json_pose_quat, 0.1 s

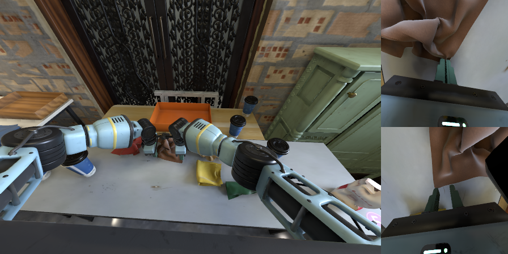R 535 72 36, -1 0 -100, 100 7 -1, 26. L 543 223 20, 0 0 -100, -100 -8 0, 2. Base. Head 3 45. Camera 161 4 630, 71 4 -71, 5 -100 0
{"right": {"position": [0.535, 0.072, 0.036], "rotation": [0.003, -0.680, -0.733, 0.001], "gripper": 0.026}, "left": {"position": [0.543, 0.223, 0.020], "rotation": [0.001, 0.734, -0.679, 0.001], "gripper": 0.002}, "base": [0.000, 0.000, 0.000], "head": [0.054, 0.786]}

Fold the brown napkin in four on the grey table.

{"left": {"position": [0.542, 0.222, 0.019], "gripper": 0.004}}
